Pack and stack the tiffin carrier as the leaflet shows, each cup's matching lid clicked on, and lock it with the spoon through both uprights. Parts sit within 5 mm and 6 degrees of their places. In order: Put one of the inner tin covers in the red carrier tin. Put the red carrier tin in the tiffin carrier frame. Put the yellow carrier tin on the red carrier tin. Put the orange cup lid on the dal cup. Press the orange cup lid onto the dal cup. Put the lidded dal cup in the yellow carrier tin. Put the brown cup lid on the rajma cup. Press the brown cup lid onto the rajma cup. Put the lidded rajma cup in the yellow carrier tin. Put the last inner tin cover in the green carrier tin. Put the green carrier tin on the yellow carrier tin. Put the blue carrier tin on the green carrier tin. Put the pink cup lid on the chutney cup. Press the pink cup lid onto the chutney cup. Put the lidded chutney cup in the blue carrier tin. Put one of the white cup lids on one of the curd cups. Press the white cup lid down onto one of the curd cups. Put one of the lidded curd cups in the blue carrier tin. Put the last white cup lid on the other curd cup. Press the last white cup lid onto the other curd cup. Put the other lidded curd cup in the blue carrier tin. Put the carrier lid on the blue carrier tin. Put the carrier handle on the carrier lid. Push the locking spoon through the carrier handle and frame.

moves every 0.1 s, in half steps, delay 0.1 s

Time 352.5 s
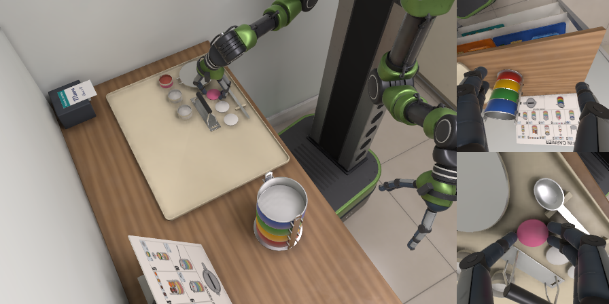C557 R476777490501600500597499476043t500468645i512529647m488528647e551723549 L591731355458591492519500402126t500575645i512426647m488426647e603726450

Rt500504499i500498499m500498499
hold
R503502504t500505499m500497499
R503496504i500498500
R503490504
R501480503
R497468505
R487462511
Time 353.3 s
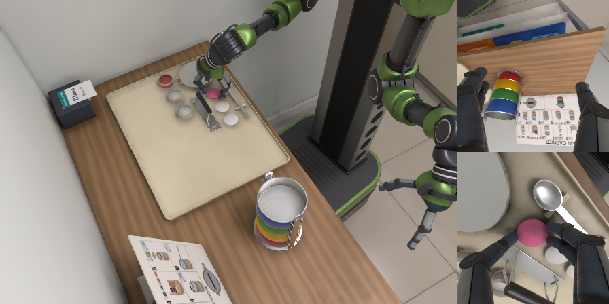C557 R476775490501600500597499476041t500469645i512528646m488527646e551723549 L591731355458591492519500402126t500575645i512426647m488426647e603726450

R473462522
R447468529
R418472532
R397474530
R385476526
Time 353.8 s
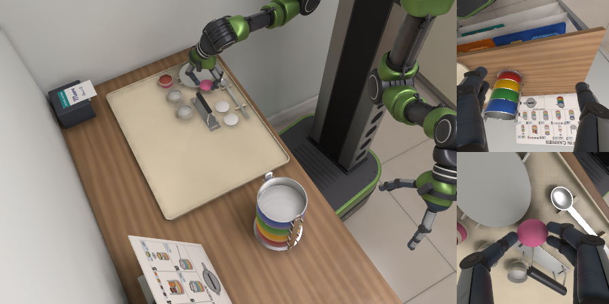C557 R468768494502600499597498476041t500469645i512528647m488527646e550724545 L591731355458591492519500402126t500575645i512426647m488426647e603726450

R380480524
R376484522
R386488520
R404490520
R434494515
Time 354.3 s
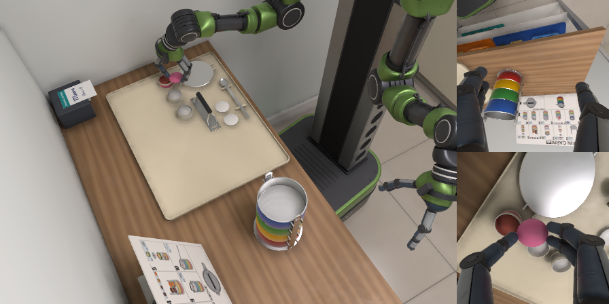C557 R442764500502600499597498476041t500469645i512528647m488527646e534726532 L591731355458591492519500402126t500575645i512426647m488426647e603726450

R466496509
hold
R499498502
hold
hold
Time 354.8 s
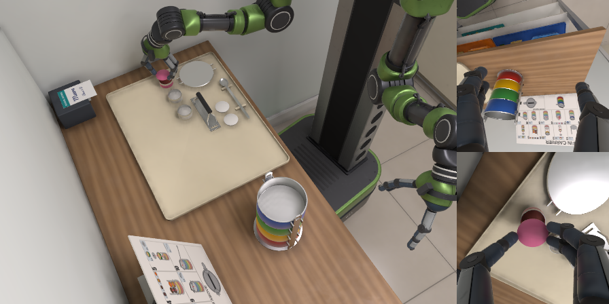C557 R433764502502600499597498476041t500469645i512528647m488527646e528726529 L591731355458591492519500402126t500575645i512426647m488426647e603726450

R503510504
R505520507
R506526510
R506526510
R504524506
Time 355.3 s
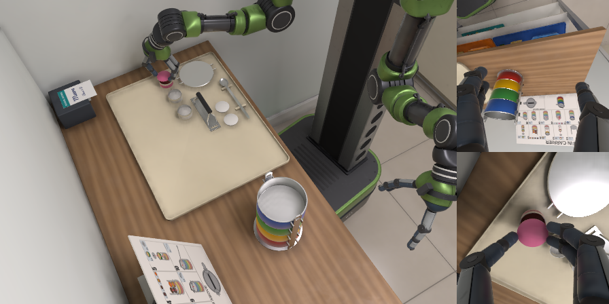C557 R434766503502600500597498476041t500469645i512528647m488527646e529726530 L591731355459591492519500402126t500575645i512426647m488426647e603726450

R503522504
hold
R501506503
hold
hold
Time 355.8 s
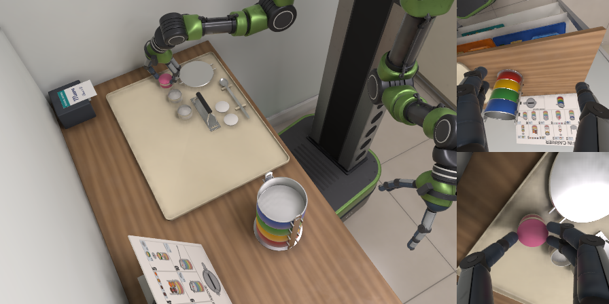C557 R434770503502600499597498476041t500469645i512528647m488527646e530726530 L591731355459591492519500402126t500575645i512426647m488426647e603726450

R502500501t500502500i500498500m500499500
Rt500501500i500500501m500499500
Rt500498500i500502500m500502500
Rt500497500i500503500m500503500
Rt500497500m500503500
Ri500502500
Ri500503500m500503500
hold
R508490502
R521476499501500503500
R536474496
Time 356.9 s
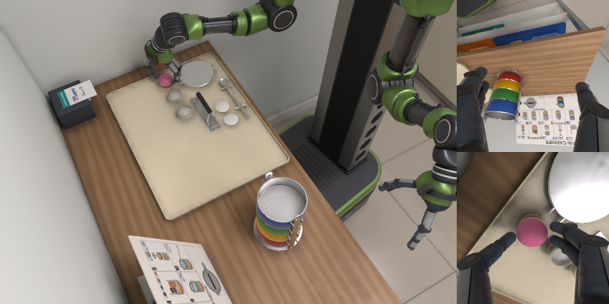C557 R435769503501600500597499476050t500466645i512533647m488532646e531726531 L591731355459591492519500402126t500575645i512426647m488426647e603726450

R547490492501500503500
R544510493
R527526496
R512526499
Rt500500501m500501500
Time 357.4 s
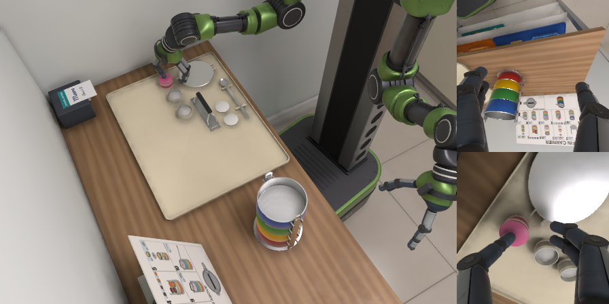C557 R442769502499600500597501476051t500465645i512533647m488533646e537726533 L592731355458591492519500402126t500575645i512426647m488426647e603726450

R504510500
R504492502
R494484504
R474484507t500503501
R461486511t500501500
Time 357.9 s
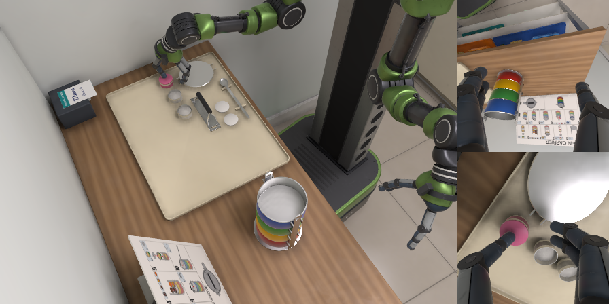C557 R441768502500600500597500476051t500465646i512533647m488533646e536726533 L591731355459591492519500402126t500575645i512426647m488426647e603726450

R455492513499500497500
R463494510
hold
hold
hold
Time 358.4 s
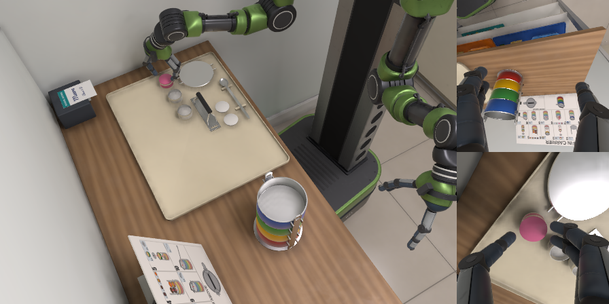C557 R434767504501600500597499476051t500466646i512533647m488533646e530726530 L591731355459591492519500402126t500575645i512426647m488426647e603726450

hold
R502508501
R502518501
R502524501
R504524502
R502516501498500499500
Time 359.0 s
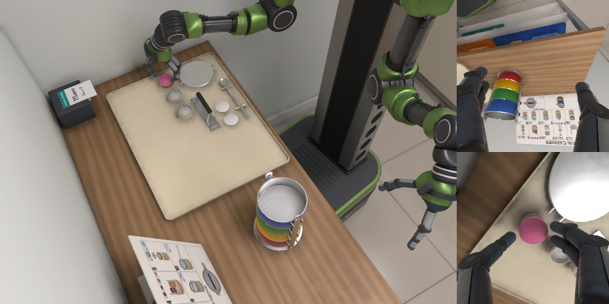C557 R434769504501600500597499476051t500466646i512533647m488533646e530726531 L591731355459591492519500402126t500575645i512426647m488426647e603726450

hold
hold
hold
Rt500504500i500496500m500496500
Rt500505500i500495500
Rt500505500i500495500m500495500
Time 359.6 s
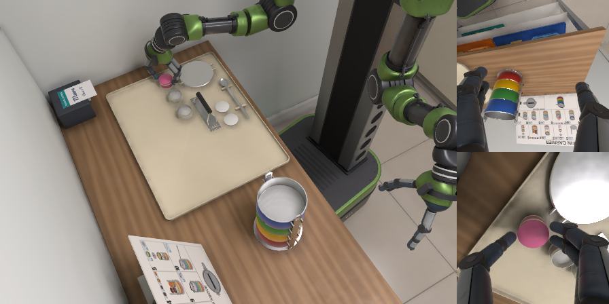C557 R434771504501600499597498476048t500467646i512532647m488532646e530726531 L591731355459591492519500402126t500575645i512426647m488426647e603726450

Rt500505500i500495500m500495500
Rt500501500i500499500m500499500
Rt500504499i500497499m500498500
Rt500507498i500495499m500496499
Rt500510497i500493498m500494498
hold
R502494501i500492498m500493499
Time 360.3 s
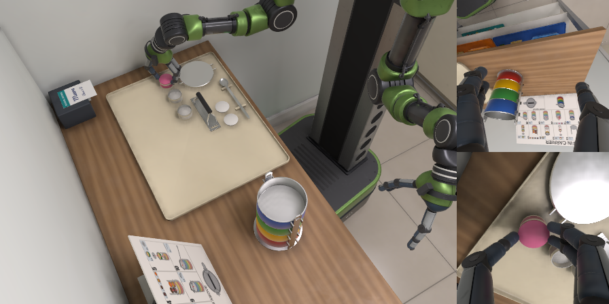C557 R434771504501600499597498476041t500471645i512529647m488529646e530726531 L591731355459591492519500402126t500575645i512426647m488426647e603726450

R502488501
R502474501
R505460496
R515448480
R527440465
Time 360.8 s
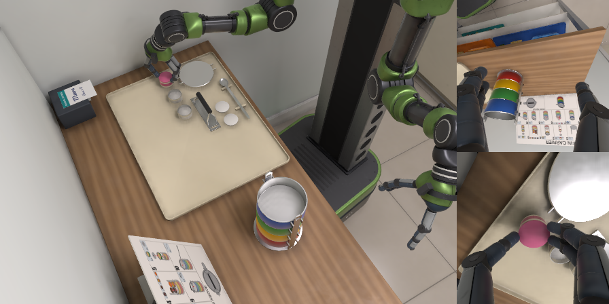C557 R434766503501600499597499476040t500472645i512529647m488529647e530726530 L591731355459591492519500402126t500575645i512426647m488426647e603726450

R535440455
R535446455
R523464469
R512482486
hold
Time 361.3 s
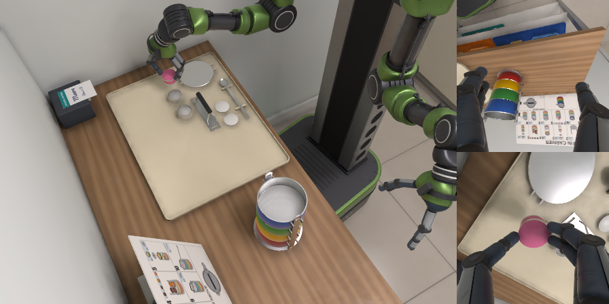C557 R440756494501600499597499476040t500472645i512529647m488529647e529726529 L591731355459591492519500402126t500575645i512426647m488426647e603726450

hold
hold
R518486478500498500500
R534470452500494500500
R553456424500488500500
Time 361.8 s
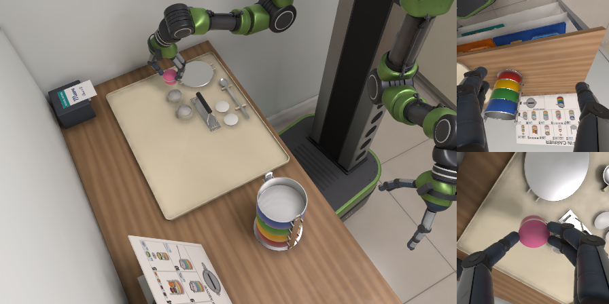C557 R443754491501600499597499477040t500472645i512529647m488529647e529726529 L591731355459591492519500402126t500575645i512426647m488426647e603726450

R564450411500486500500
R571450402500484500500
R575450399500484500500
R575454399499482497500
R575454399499482497500
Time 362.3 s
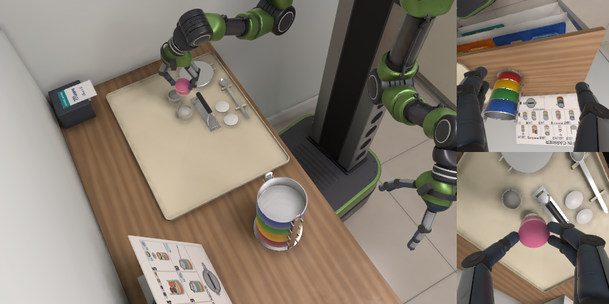C557 R455744472501600500599499488040t500472645i512529647m488529647e528726525 L591731355459591492519500402126t500575645i512426647m488426647e603726450

R575454399499480497500
R575454397498480499500
R575454397498480499500
R575454399498480499500
R575454399498480499500
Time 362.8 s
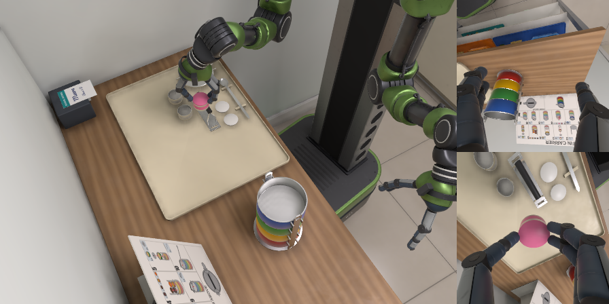C557 R473733446501600500600499504040t500472645i512529647m488529647e524723512 L591731355459591492519500402126t500575645i512426647m488426647e603726450

R575454399499478497500
R575454399500478500500
R575454399500478500500
R575454399498476499500
R573452398499476497500t500508499m500492498
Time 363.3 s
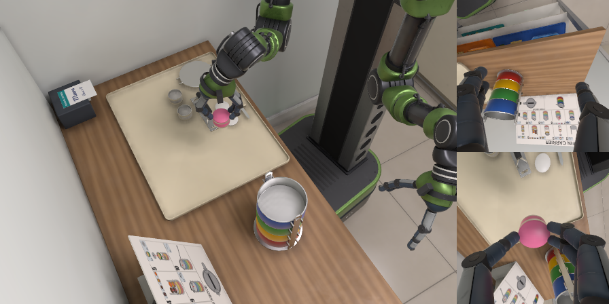C557 R487725425501600501598499519040t500472645i512529647m488529647e524719498 L591731355459591492519500402126t500575645i512426647m488426647e603726450

R572452400499474497500
R572452400498474499500
R572456400498472499500
R571456397498472499500
R572462395498470499500
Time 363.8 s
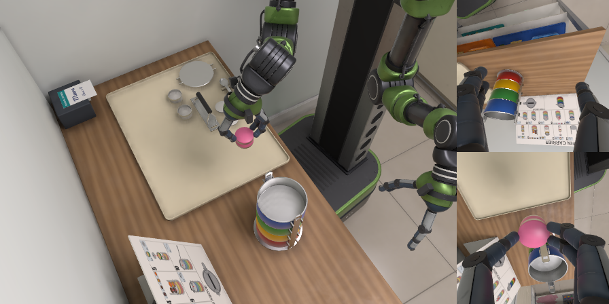C557 R502715402502600501593498538040t500471646i512528646m488529646e527710480 L591731355459591492519500402126t500575645i512426647m488426647e603726450

R572468395498468499500
R574482396498466499500
R573498398497464501500
R569524405497462501500
R562546415498464499500
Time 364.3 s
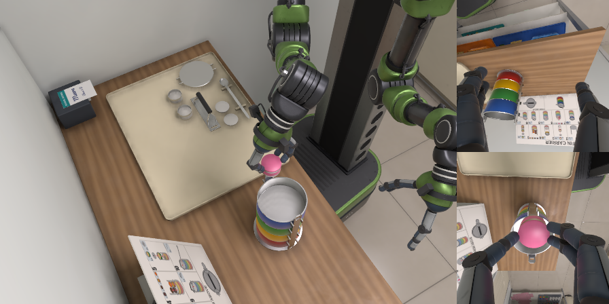C557 R518711378501600502580498560040t500471646i512528646m488529646e533697465 L591731355459591492519500402126t500575645i512426647m488426647e603726450

R552560434496470498500
R540560453496476498500
R524542474
hold
hold
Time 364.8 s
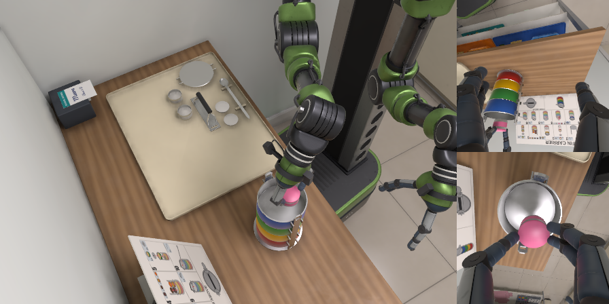C557 R527722366501600502567498574040t500471646i512528646m488529646e537692460 L591731355458591492519500402126t500575645i512426647m488426647e603726450

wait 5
R498498504
hold
hold
hold
R500514504500498500500
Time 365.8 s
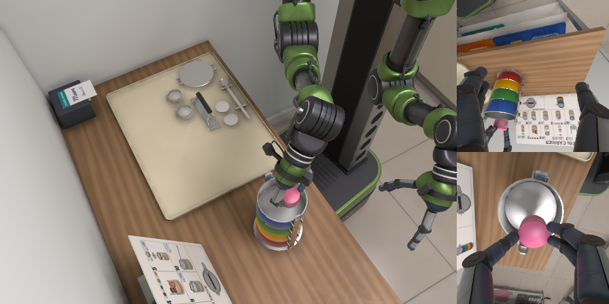C557 R527722366502600501567498574040t500471646i512528646m488529646e537693461 L591731355458591492519500402126t500575645i512426647m488426647e603726450

R500530504
R500540504
R500538504
R500536504
R500534504
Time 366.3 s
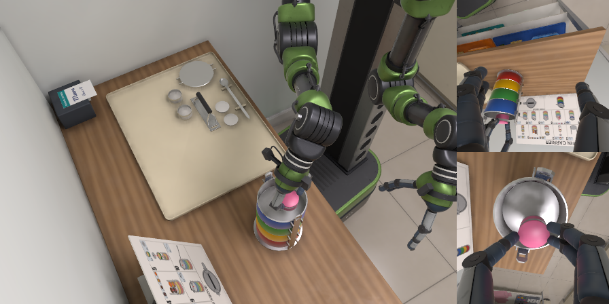C557 R527728366502600501567498575040t500471646i512528646m488529646e537694462 L591731355458591492519500402126t500575645i512426647m488426647e603726450

R501532503
R501530503
R501520503
hold
hold
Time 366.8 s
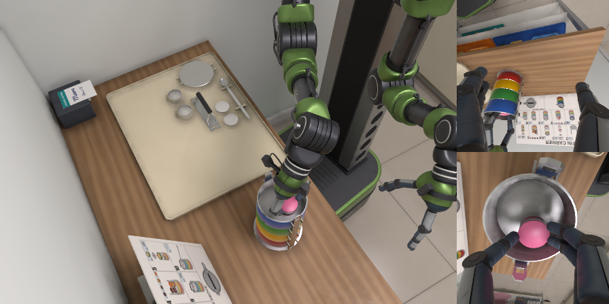C557 R527735366502600501567498575040t500471646i512528646m488529646e537696463 L591731355458591492519500402126t500575645i512426647m488426647e603726450

hold
Rt500506499i500495500m500495499
Rt500502500i500498500m500498500
Rt500499500i500501500m500501500
Rt500498500i500502500m500502500
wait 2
R501496503m500501500
R501486503
R499476502499500502500t500502500i500498500m500498500
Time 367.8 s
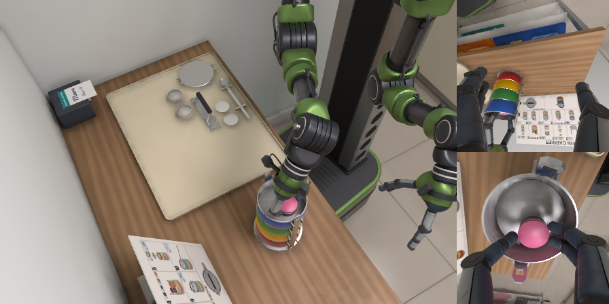C557 R527736366502600501567498575045t500469646i512530647m488531646e537696463 L591731355458591492519500402126t500575645i512426647m488426647e603726450

R497470501493498505500t500506499i500495499m500496500
R496472500487496511500t500512497i500491498m500492499
R491480495477496518500t500501500i500499500m500499500
R486486488473494522500
R479490480473494522500
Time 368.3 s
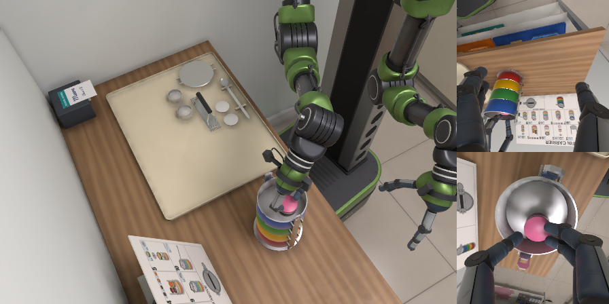C557 R525730365494600492565510576033t500475645i512525646m488526646e537698465 L591731355458591492519500402126t500575645i512426647m488426647e603726450

R476494476477494519500
R481508484
R490518493t500499500
R496518500
R503508504499500502500
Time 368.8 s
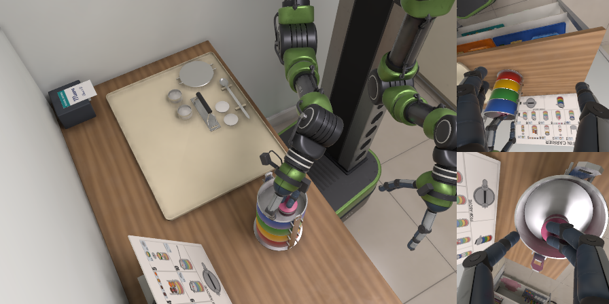C557 R521732360484597480561525575039t500471646i512527646m488528646e538701469 L591731355458591492519500402126t500575645i512426647m488426647e603726450

R517504511
R532504516
R530504516m500502501
R519502512i500503501
R508494506i500504501
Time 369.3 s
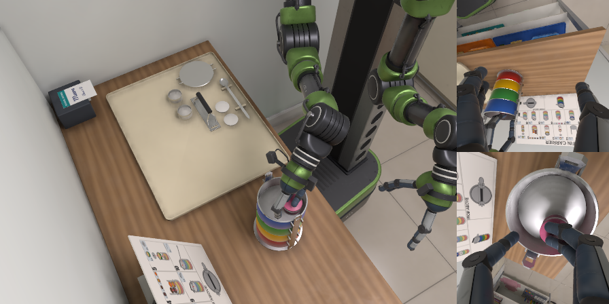C557 R525732362484597480560526575038t500471646i512525646m488526646e539703470 L591731355458591492519500402126t500575645i512426647m488426647e603726450

R504482505i500505501m500504502
R503468504
R501458503i500501500m500501500
R500466504i500499500m500499499
hold
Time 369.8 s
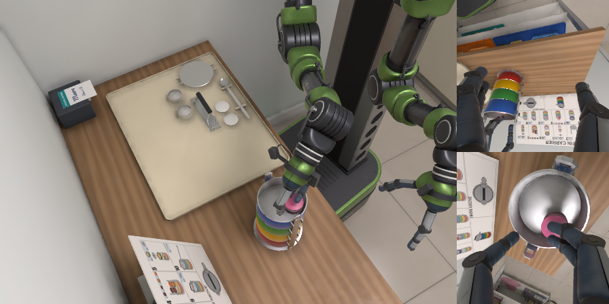C557 R526727362484597480560526575041t500471646i512530647m488529647e540702470 L591731355458591492519500402126t500575645i512426647m488426647e603726450

hold
hold
hold
R496482529501508498500t500494500i500506500m500506500
R490468558502516496500
R482460592505526496500m500506500
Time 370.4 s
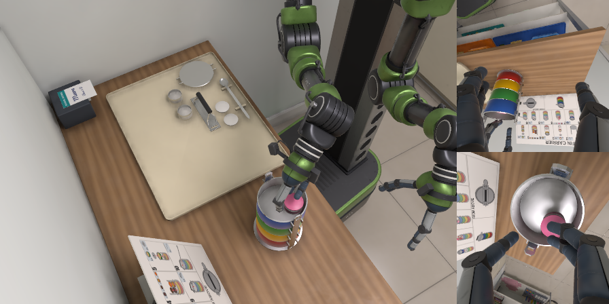C557 R525723366484597481564525573047t500467646i512532647m488532647e540703471 L591731355458591492519500402126t500575645i512426647m488426647e603726450

R474464612507534495500t500497500
R466476627508540493500
R463492629508544493500
R459512627506546492500
R457526627506546492500
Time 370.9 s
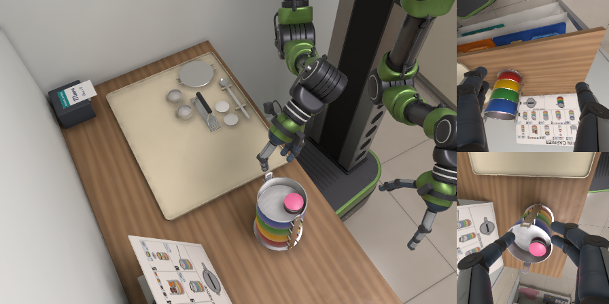C557 R520719389485598488581519555053t500464646i512534647m488534647e539709479 L591731355458591492519500402126t500575645i512426647m488426647e603726450

R458538625507546490500
R459548623507546490500
R459556619506546492500
R458562616505546491500
R459564614504546493500
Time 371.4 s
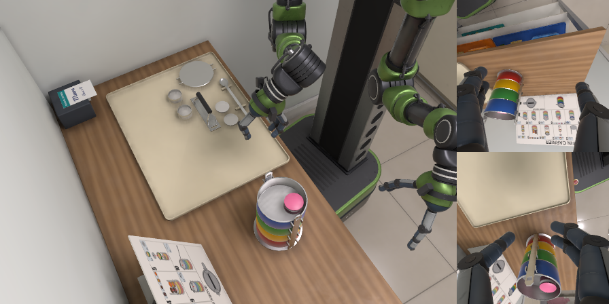C557 R511729415489599496596511525053t500464646i512534647m488534647e535718495 L591731355458591492519500402126t500575645i512426647m488426647e603726450

R459568614502544492500
R460570612502544492500
R458574609502544492500
R457576606502544492500
R455578601501544494500
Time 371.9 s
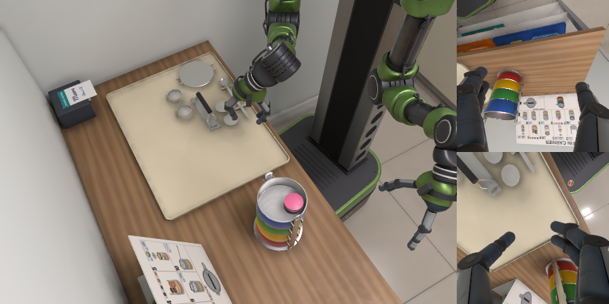C557 R503744440495600500600505492053t500464646i512534647m488534647e533724514 L591731355458591492519500402126t500575645i512426647m488426647e603726450

R452580597499544493500
R451580592499542493500
R453574579498536495500
R461560563500530496500
R475538539
